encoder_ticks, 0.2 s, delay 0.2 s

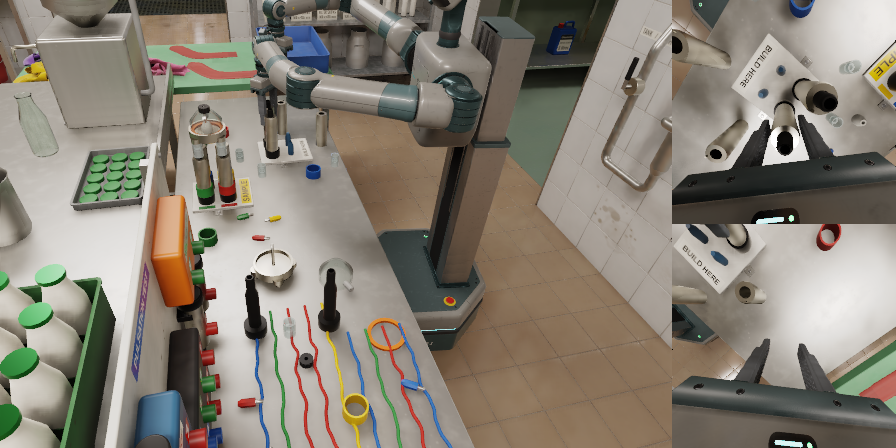R joints 115 61 -111 100 -78 88 -12, 582 -425 178, 0 0 -100, 75 -66 0, 52. L joints 93 -8 -89 66 92 -91 41, 615 -172 126, 0 0 -100, 55 83 0, 52. Torso joints 600. Base. Camera 531 1360 888, -9 -77 -64, -100 9 4
3353,2740,781,3186,1156,3053,1913,52,3106,1956,1031,2804,3099,1011,2517,52,600,0,0,2048

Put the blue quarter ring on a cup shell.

3356,2740,782,3185,1157,3056,1914,52,3165,1953,1055,2787,3145,972,2507,52,599,0,0,2048
